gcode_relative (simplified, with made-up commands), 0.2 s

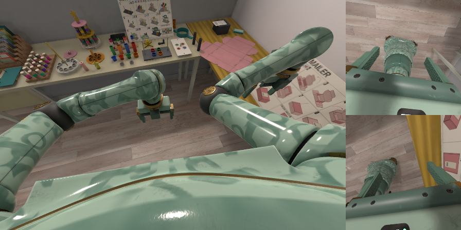R 380 -425 1000, 0 0 -100, 0 -100 0, 110. L 348 25 950, 0 0 -100, 0 -100 0, 110. Base. Head -8 62. Camera 115 -9 1402, 47 -7 -88, -14 -99 0

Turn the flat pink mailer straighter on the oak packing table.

M100 (base) 18.8 9.8 0.0
